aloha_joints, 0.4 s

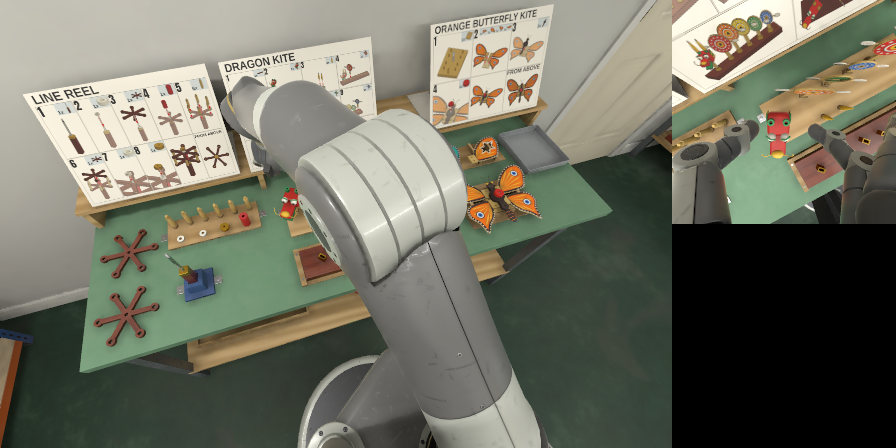R joints -79 38 -9 84 -26 56 128, 321 628 206, 29 11 -95, 43 -90 3, 63, tips 0 -45 176, 30 124 157, 0 42 178, -30 125 157. Torso joints 769. Base. Head 40 59. Camera -8 200 823, 39 33 -86, 64 -77 0
[-1.387, 0.660, -0.164, 1.459, -0.453, 0.981, 2.239, 0.42, 0.000, -0.045, 0.176, 0.030, 0.124, 0.157, 0.000, 0.042, 0.178, -0.030, 0.125, 0.157, 0.769, 0.000, 0.000, 0.000, 0.693, 1.033]

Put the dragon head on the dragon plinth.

[-1.384, 0.648, -0.160, 1.450, -0.462, 1.005, 2.228, 0.42, 0.000, -0.045, 0.175, 0.030, 0.125, 0.157, 0.000, 0.042, 0.178, -0.030, 0.125, 0.157, 0.729, 0.000, 0.000, 0.000, 0.692, 1.033]
